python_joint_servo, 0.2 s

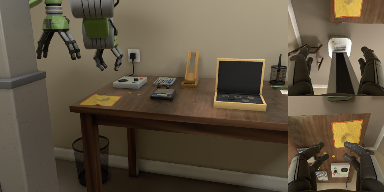R joints -22 -9 54 69 126 135 60, 498 -46 917, 14 -1 -99, 0 100 -1, 50, tips 18 -37 147, 18 28 147, -18 28 147, -18 -28 147. L joints -28 -65 96 84 113 156 -129, 309 78 988, 0 0 -100, 0 -100 0, 126, tips 18 74 147, 18 -74 147, -18 -74 147, -18 74 147. Torso joints 750. Camera -571 -522 1113, 92 28 -28, 28 -96 -2
right.servo_j([-0.382, -0.157, 0.943, 1.202, 2.195, 2.363, 1.051])
right.gripper.move(0.050)
right.move_thumb(0.018, -0.037, 0.147)
right.move_index(0.018, 0.028, 0.147)
right.move_middle(-0.018, 0.028, 0.147)
right.move_ring(-0.018, -0.028, 0.147)
left.servo_j([-0.486, -1.129, 1.678, 1.473, 1.968, 2.727, -2.258])
left.gripper.move(0.126)
left.move_thumb(0.018, 0.074, 0.147)
left.move_index(0.018, -0.074, 0.147)
left.move_middle(-0.018, -0.074, 0.147)
left.move_ring(-0.018, 0.074, 0.147)
torso.move(0.750)

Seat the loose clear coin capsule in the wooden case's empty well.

right.servo_j([-0.425, -0.004, 0.823, 1.138, 2.258, 2.250, 1.161])
right.gripper.move(0.040)
right.move_thumb(0.018, -0.029, 0.147)
right.move_index(0.018, 0.026, 0.147)
right.move_middle(-0.018, 0.026, 0.147)
right.move_ring(-0.018, -0.027, 0.147)
left.servo_j([-0.486, -1.131, 1.678, 1.474, 1.968, 2.727, -2.258])
